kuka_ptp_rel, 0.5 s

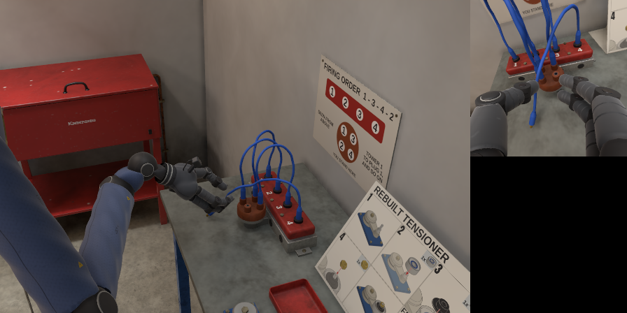R joints 21 43 -70 124 62 -65 125, 695 -192 1003, 83 -7 -55, -24 -94 -25, 32, tips 0 -28 177, 15 27 178, -15 27 178. Torso joints 935. Base. Camera 232 -1244 1865, 36 76 -54, 90 -43 1

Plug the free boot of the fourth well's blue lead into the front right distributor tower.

PTP_REL {A1 -10.44, A2 -2.96, A3 15.36, A4 0.55, A5 -36.12, A6 -5.12, A7 29.35}
GRIP(32.2)
